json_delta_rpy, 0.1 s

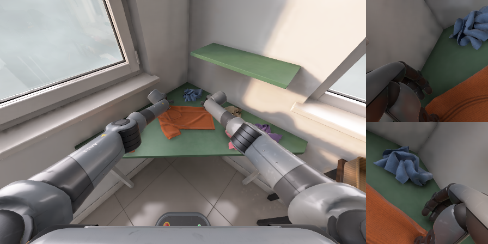R 817 -186 804, 17 0 -99, 99 -1 17, 38, tips 17 19 124, 26 73 124, 6 73 125, -15 74 121. L 822 137 814, 18 0 -98, -98 0 -18, 37, tips 17 -20 123, 26 -73 125, 6 -74 125, -15 -74 121. Base. Head 0 49. Camera 128 0 1408, 66 0 -75, 0 -100 0

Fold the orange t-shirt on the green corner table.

{"right": {"position": {"x": -0.1, "y": 0.5, "z": 2.3}, "grip": 0.40, "thumb": {"thumb_x": -0.7, "thumb_y": -3.0, "thumb_z": 0.2}, "index": {"index_x": 0.1, "index_y": 2.3, "index_z": 0.0}, "middle": {"middle_x": 0.0, "middle_y": 3.0, "middle_z": 0.5}, "ring": {"ring_x": 0.5, "ring_y": 2.8, "ring_z": -0.1}}, "left": {"position": {"x": -0.6, "y": -0.4, "z": 0.6}, "rotation": {"roll": 0.0, "pitch": 0.2, "yaw": 0.0}, "grip": 0.41, "thumb": {"thumb_x": -0.1, "thumb_y": 2.6, "thumb_z": 0.0}, "index": {"index_x": 0.4, "index_y": -2.9, "index_z": 0.0}, "middle": {"middle_x": 0.0, "middle_y": -2.1, "middle_z": -0.2}, "ring": {"ring_x": 0.4, "ring_y": -3.0, "ring_z": 0.0}}}
